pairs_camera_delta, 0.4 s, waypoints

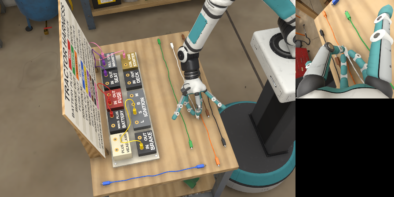R 209 58 1301, 18 96 22, -11 -20 97, 14, tips 0 -12 144, 105 -34 136, 12 11 146, -12 10 145, -107 -35 135. Base. Camera 1171, -5 -55 -84

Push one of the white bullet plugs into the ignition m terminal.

position x=-2 y=-13 z=-20 rotation rx=+0.0 ry=+0.0 rz=-0.1 grip=+7 thumb thumb_x=+0 thumb_y=-5 thumb_z=+3 index index_x=+7 index_y=-2 index_z=-7 middle middle_x=-4 middle_y=+5 middle_z=+1 ring ring_x=+3 ring_y=+6 ring_z=+3 little little_x=-6 little_y=-2 little_z=-6 | base forward=+0 left=+0 turn_left=+0.0
